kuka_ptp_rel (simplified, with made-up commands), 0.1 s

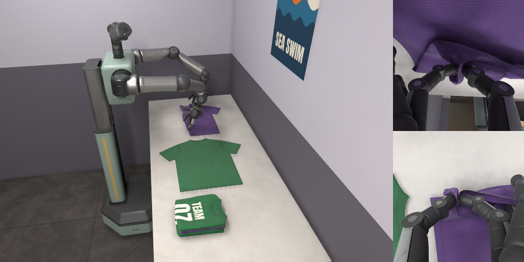R joints 89 0 -121 66 -70 33 66, 475 -15 857, -41 1 -91, 1 100 1, 2, tips 0 -12 143, 23 78 145, 0 8 144, -23 78 145. L joints 93 18 -139 55 -72 43 -147, 548 292 867, -41 0 -91, 0 -100 1, 3, tips 0 12 144, 23 -88 140, 0 -8 145, -23 -91 139. Torso joints 784. Base. Camera 278 -1762 1939, 12 83 -54, 99 -15 -1

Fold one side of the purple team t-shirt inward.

R: PTP_REL {A1 -0.19, A2 -0.15, A3 -0.13, A4 -0.31, A5 0.10, A6 0.00, A7 -0.10}
R: GRIP(0.5)
L: PTP_REL {A1 -0.71, A2 -0.71, A3 -0.60, A4 -1.42, A5 0.33, A6 0.70, A7 -0.33}
L: GRIP(0.0)
